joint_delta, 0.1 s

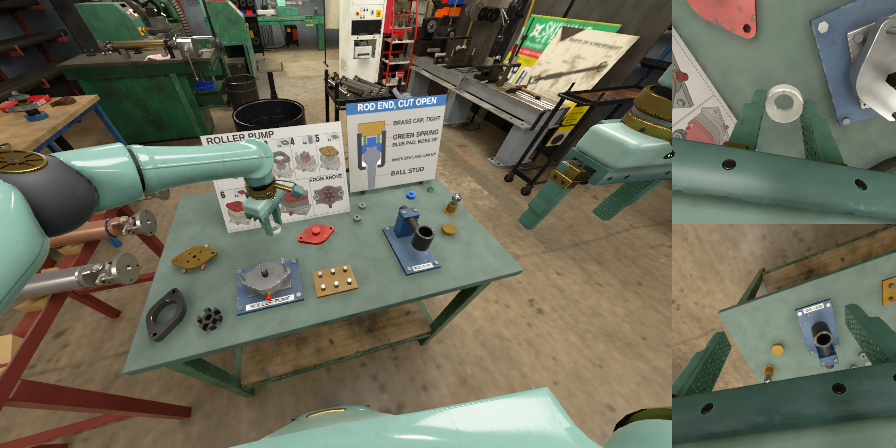R joints 15 131 -2 128 154 -87 53, 301 -367 347, 1 0 -100, 0 100 0, 110. L joints 96 13 -113 64 125 -84 134, 563 100 111, 1 0 -100, -87 49 -1, 34. Torso joints 392. Base. Camera 127 -11 568, 67 -10 -73, -14 -99 0

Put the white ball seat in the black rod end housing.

R501500500500500500500500 L539473486575515504537488 B500500500
